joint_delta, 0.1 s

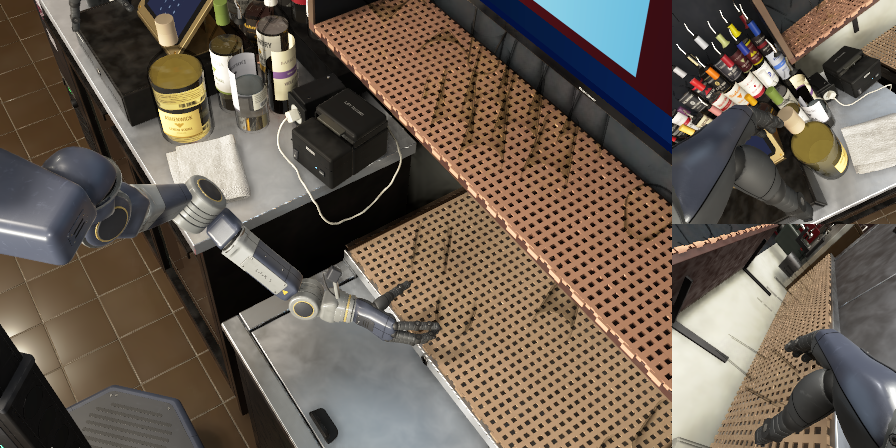R joints 25 45 111 55 -79 34 103, 273 -755 934, 63 -77 -13, -77 -63 0, 96, tips 15 -12 123, 21 106 124, 4 106 125, -13 106 122, -27 102 103. L joints 11 90 -43 67 70 -91 3, 576 -6 1325, -1 -12 -99, -69 72 -8, 96, tips 15 12 123, 21 -106 124, 4 -106 125, -13 -107 122, -28 -104 102. Torso joints 707. Camera -582 -789 2258, 61 15 -78, 23 -97 -1

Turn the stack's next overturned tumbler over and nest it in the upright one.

R398516551561529526507500i500500500m500500500r500500500l499502498 L499500500499500500501500
